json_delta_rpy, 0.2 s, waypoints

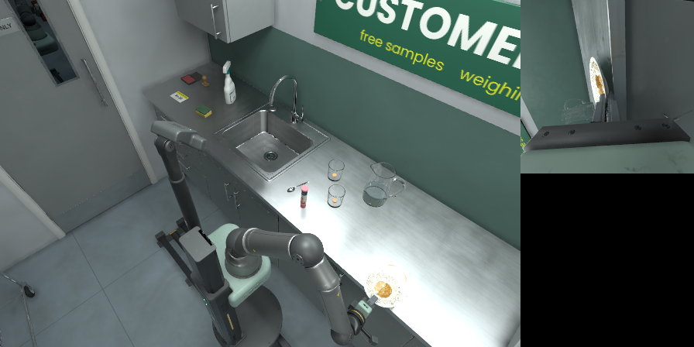R 302 -482 24, 94 0 -34, -34 0 -94, 2. Base. Camera -287 -560 1276, 42 52 -75, 75 -66 -4

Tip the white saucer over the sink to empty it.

{"arm": {"position": {"x": 0.5, "y": 1.7, "z": 2.7}, "rotation": {"roll": -0.2, "pitch": -0.5, "yaw": 0.3}, "grip": 0.00}, "base": {"forward": 0.0, "left": -0.2, "turn_left": 0.0}}
